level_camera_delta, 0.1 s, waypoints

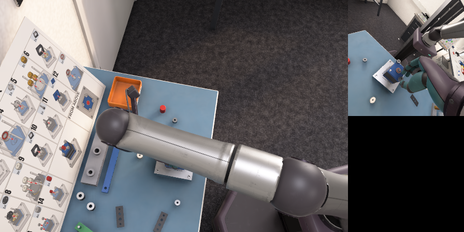R 29 798 262, 0 100 0, 100 0 1, 17, tips 15 31 124, 24 63 126, 7 63 126, -10 40 66, -21 39 60. Base. Camera 925, 5 91 42, 100 -6 0

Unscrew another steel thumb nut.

R500506500500500500501t500500500i500500500m500500500r500501500l499501499 B500500500
